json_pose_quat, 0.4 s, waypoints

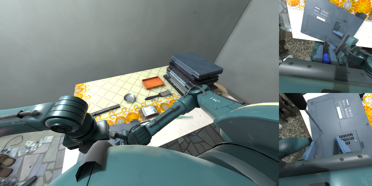R 264 32 39, 15 56 -82, 97 -25 1, 66. L 263 74 192, 1 0 -100, -9 -100 0, 17. Base. Head -20 45. Camera 105 -28 573, 66 -24 -71, -34 -94 0
{"right": {"position": [0.264, 0.032, 0.039], "rotation": [0.182, -0.752, -0.586, -0.240], "gripper": 0.066}, "left": {"position": [0.263, 0.074, 0.192], "rotation": [0.000, -0.999, 0.044, -0.004], "gripper": 0.017}, "base": [0.000, 0.000, 0.000], "head": [-0.351, 0.784]}

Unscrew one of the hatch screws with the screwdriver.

{"right": {"position": [0.266, 0.032, 0.038], "rotation": [0.179, -0.752, -0.586, -0.242]}, "left": {"position": [0.266, 0.077, 0.192], "rotation": [0.003, -0.862, 0.507, -0.001], "gripper": 0.000}}
